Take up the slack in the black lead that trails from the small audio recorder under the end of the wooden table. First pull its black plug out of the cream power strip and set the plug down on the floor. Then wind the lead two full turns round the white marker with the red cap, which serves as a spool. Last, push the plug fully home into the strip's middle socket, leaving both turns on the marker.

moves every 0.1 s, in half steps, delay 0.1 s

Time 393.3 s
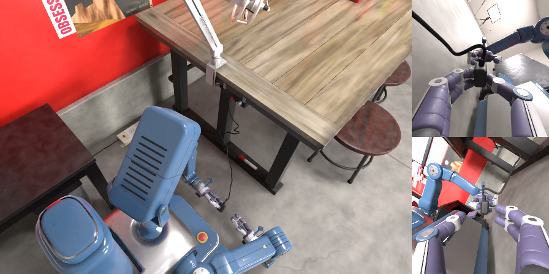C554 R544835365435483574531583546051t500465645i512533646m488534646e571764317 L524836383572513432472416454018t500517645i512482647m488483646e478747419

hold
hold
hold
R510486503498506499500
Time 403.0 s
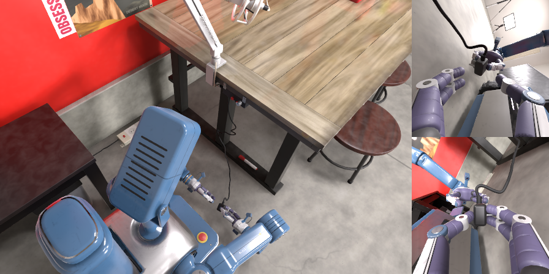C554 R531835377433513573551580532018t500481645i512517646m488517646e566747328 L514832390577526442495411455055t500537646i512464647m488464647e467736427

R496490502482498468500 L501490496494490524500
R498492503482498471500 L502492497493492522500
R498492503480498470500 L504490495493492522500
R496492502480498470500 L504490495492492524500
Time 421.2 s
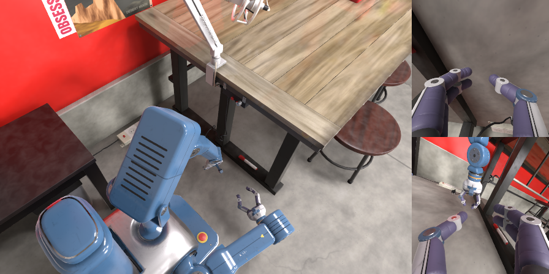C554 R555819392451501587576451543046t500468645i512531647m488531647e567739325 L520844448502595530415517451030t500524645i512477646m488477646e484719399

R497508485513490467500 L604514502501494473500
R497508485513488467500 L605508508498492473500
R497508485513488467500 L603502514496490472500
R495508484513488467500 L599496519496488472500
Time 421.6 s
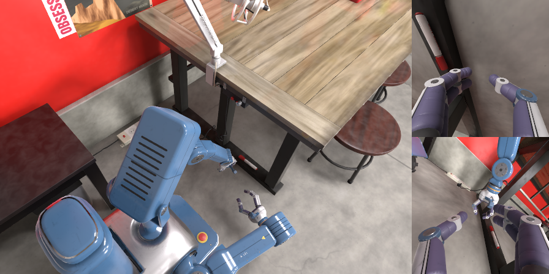C554 R555821388444506583555428542046t500468645i512531647m488531647e568740323 L545847450519593531423534446030t500524645i512477646m488477646e489731399

R495508484513488467500 L590492521496486472500
R497508485513486467500 L577490522495488474500
R497508485513486467500 L562488521494490478500
R496508482514486468500 L547488518496492482500
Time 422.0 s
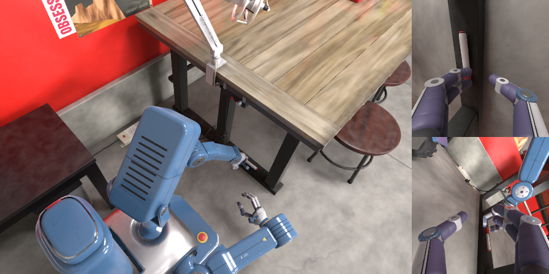C554 R554824385439511579535415539046t500468645i512531647m488531647e569739321 L561846453531590530434543439030t500524645i512477646m488477646e490738401

R496508482514486468500 L531490512499494489500
R497508485514486468500 L515494507501496493500
R497508485514486468500
R497508485514488468500
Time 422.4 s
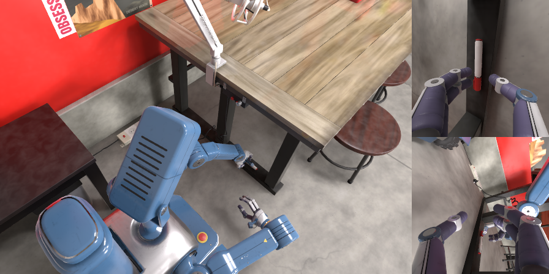C554 R553826382435518574510406531046t500468645i512531647m488531647e569739320 L567845456536588531439547436030t500524645i512477646m488477646e490744403

R497506485514488473500 L497496498
R497504485511488476500
R497504488509490479500
R499502492507492485500
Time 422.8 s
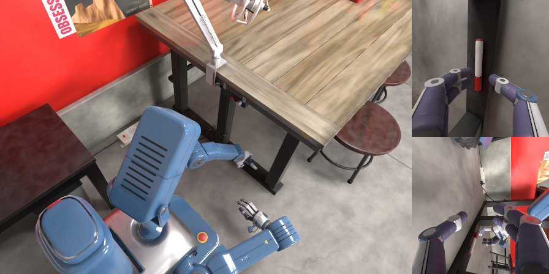C554 R553828379433524570487403521046t500468645i512531647m488531647e570737318 L567845456536588531439547436030t500524645i512477646m488477646e490744403

R499502494505494491500
R498500496504498495500
hold
hold
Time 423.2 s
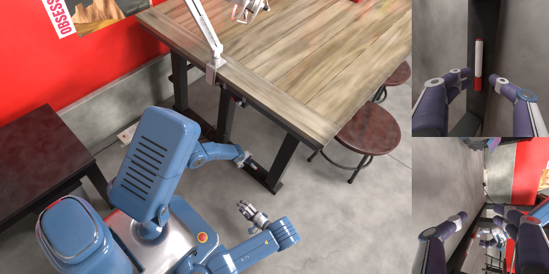C554 R553828378432525569482403518046t500468645i512531647m488531647e570737318 L567845456536588531439547436030t500524645i512477646m488477646e490744403

hold
L502506504t500496500i500504500m500504500
L505514509500498500500
L504520511500496500500t500496500i500504500m500504500
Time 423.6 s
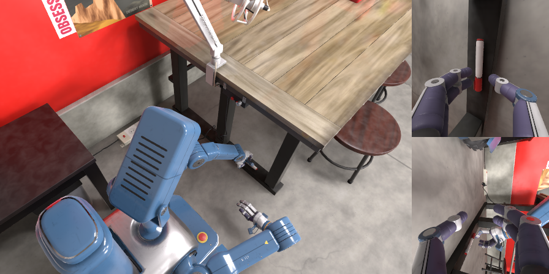C554 R553828378432525569482403518046t500468645i512531647m488531647e570737318 L567846457536588531439547436027t500523645i512478646m488479646e490745403

L504518511502496501500t500497499
L504516508t500488496i500509497m500509497
L504512505t500496499i500503499m500503499
L500504503501500498500t500490497i500508498m500508498
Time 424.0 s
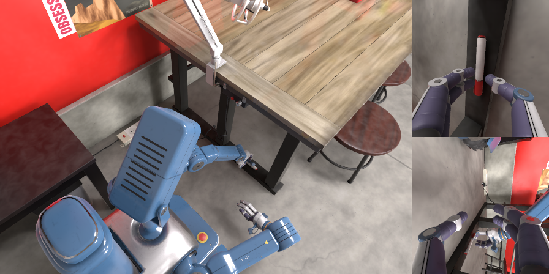C554 R553828378432525569482403518046t500468645i512531647m488531647e570737318 L569850459534588532440547435013t500515643i512484645m488485645e489754404

L496500499t500505503i500497502m500497502
hold
L495496496
Lt500503501
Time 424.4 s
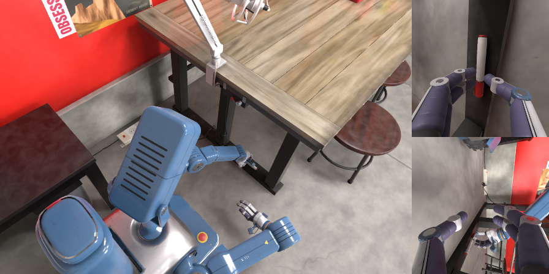C554 R553828378432525569482403518046t500468645i512531647m488531647e570737318 L569851460535588532441547435015t500517645i512484646m488484646e489757405

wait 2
L496498495t500502500i500499500m500498500
L499502494
L500504497i500499500
L497502498
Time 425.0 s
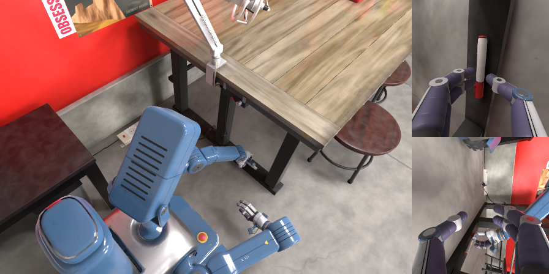C554 R553828378432525569482403518046t500468645i512531647m488531647e570737318 L570852460535588532441547435021t500520646i512482647m488482647e489759404

L497502498
hold
L492500497
L492498497
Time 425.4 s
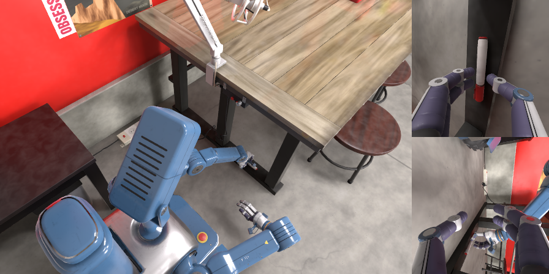C554 R553828378432525569482403518046t500468645i512531647m488531647e570737318 L571853460535588532441547435021t500520646i512482647m488481647e489762404

hold
L494496495500498500500
L491496495
hold
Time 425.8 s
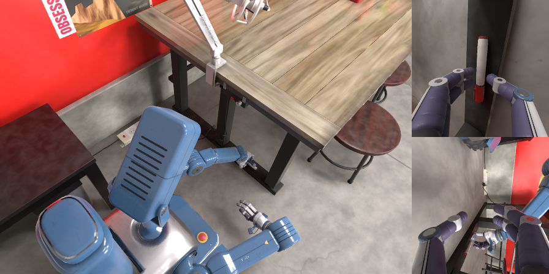C554 R553828378432525569482403518046t500468645i512531647m488531647e570737318 L571853461534588532441547434021t500520646i512482647m488481647e488764404

L491498495
hold
L491498493500500503500
hold
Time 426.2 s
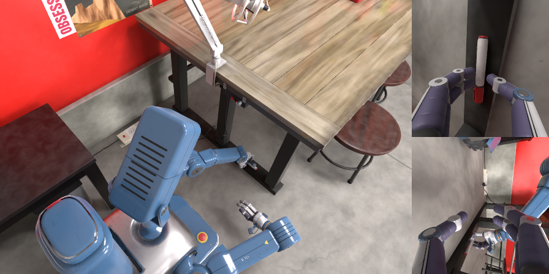C554 R553828378432525569482403518046t500468645i512531647m488531647e570737318 L571854461534588532441547434021t500520646i512482647m488481647e488766404

hold
hold
hold
hold
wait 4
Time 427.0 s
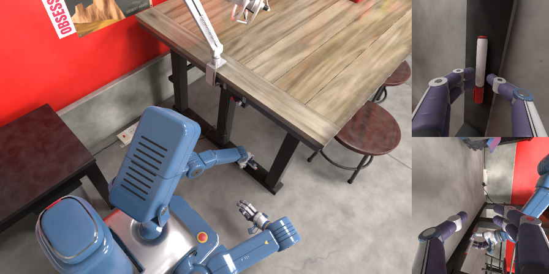C554 R553828378432525569482403518046t500468645i512531647m488531647e570737318 L571854461533589532441546434021t500520646i512482647m488481647e488768404

L489494494501500498500
hold
L489496494501500498500
hold
L492496494
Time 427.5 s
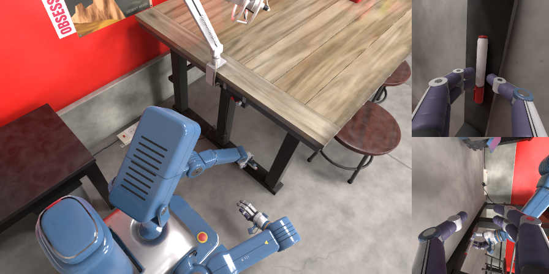C554 R553828378432525569482403518046t500468645i512531647m488531647e570737318 L571855461534588533441547434021t500520646i512482647m488481647e488767404

L492496494501500498500
hold
L489494494
L489496494501500498500
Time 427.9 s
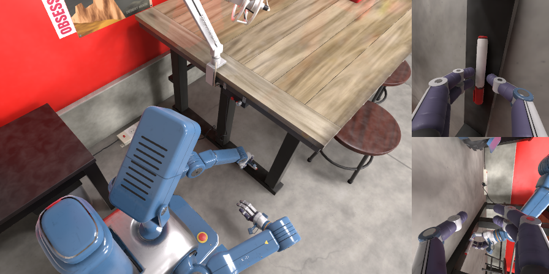C554 R553828378432525569482403518046t500468645i512531647m488531647e570737318 L572855461534588533441548435021t500520646i512482647m488481647e488767404

hold
L491496495
hold
hold
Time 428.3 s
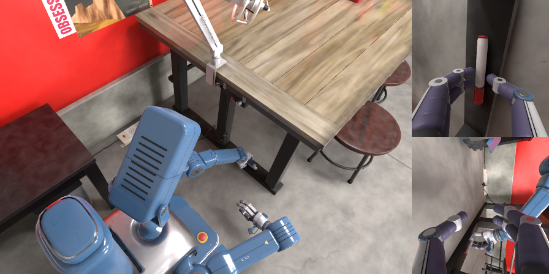C554 R553828378432525569482403518046t500468645i512531647m488531647e570737318 L572855461535587534441548435021t500520646i512482647m488481647e488767404

L491494493501500498500
hold
hold
hold
